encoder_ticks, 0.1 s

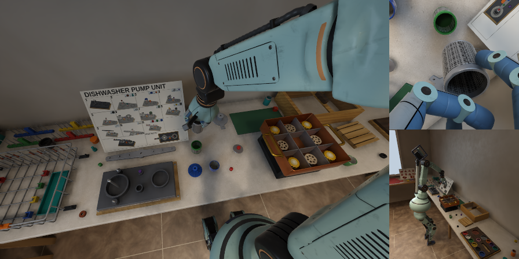R joints -18 -3 122 -4 42 6, 377 118 227, 19 6 -98, 95 24 20, 50, tips 0 29 103, 30 16 151, -32 18 152. Torso joints 275. Base. Head -10 55. Camera 44 198 674, 57 -10 -82, -17 -98 0
1847,2018,3436,2005,2521,2112,50,0,29,103,30,16,151,-32,18,152,275,0,0,2048,1934,2673

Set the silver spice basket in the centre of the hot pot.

1925,1985,3461,2001,2528,2157,36,0,28,103,25,16,150,-27,17,152,275,0,0,2048,1936,2674
